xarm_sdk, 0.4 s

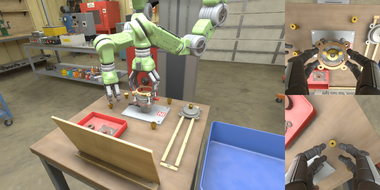R 438 -165 875, 0 0 -100, -65 -76 0, 32, tips 19 -24 146, 18 24 147, -18 24 146, -18 -24 147. L 412 1 943, -1 0 -100, 0 100 0, 71, tips 18 44 147, 18 -43 147, -18 -42 146, -18 43 147. Base. Camera 973 296 1251, -77 -42 -47, -45 89 -5
right.set_servo_cartesian([437.9, -165.0, 875.0, 179.9, 0.0, -40.9])
right.set_gripper_position(216)
right.move_thumb(18.7, -24.1, 146.5)
right.move_index(18.4, 24.0, 146.5)
right.move_middle(-18.4, 23.8, 146.2)
right.move_ring(-18.4, -24.1, 146.6)
left.set_servo_cartesian([412.3, 0.8, 943.5, -179.8, -0.4, -179.9])
left.set_gripper_position(478)
left.move_thumb(18.4, 44.0, 146.8)
left.move_index(18.4, -42.9, 146.6)
left.move_middle(-18.4, -42.3, 146.4)
left.move_ring(-18.4, 43.3, 146.7)
base.move(0.0, 0.0, 0.0)

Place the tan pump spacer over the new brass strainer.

right.set_servo_cartesian([438.2, -165.1, 874.9, 179.9, -0.1, -40.9])
right.move_thumb(18.7, -23.6, 146.4)
right.move_index(18.4, 23.6, 146.5)
right.move_middle(-18.4, 23.4, 146.1)
right.move_ring(-18.4, -23.7, 146.5)
left.set_servo_cartesian([412.5, 0.9, 923.2, -179.8, 0.1, -179.7])
left.set_gripper_position(377)
left.move_thumb(18.3, 38.2, 146.6)
left.move_index(18.4, -33.1, 145.8)
left.move_middle(-18.4, -32.7, 145.6)
left.move_ring(-18.4, 32.3, 145.8)
